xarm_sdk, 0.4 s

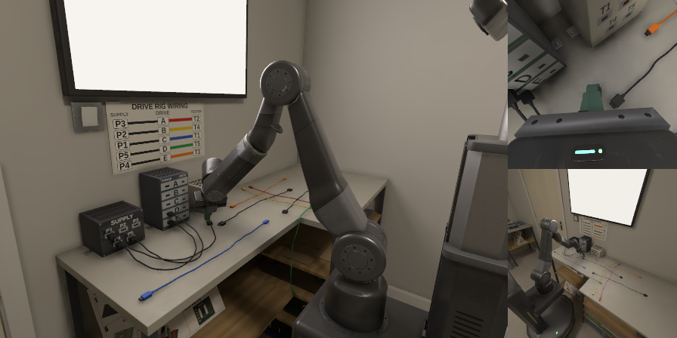R 610 -31 31, 42 -26 -87, -53 -85 0, 0. Base. Camera -85 652 459, 56 -79 -25, -81 -59 2
arm.set_servo_cartesian([609.5, -30.5, 31.3, 180.0, -29.8, -32.0])
arm.set_gripper_position(0)
base.move(0.0, 0.0, 0.0)

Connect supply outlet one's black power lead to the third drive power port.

arm.set_servo_cartesian([606.4, -31.1, 32.2, 180.0, -29.8, -32.0])
base.move(0.1, -0.1, 0.0)
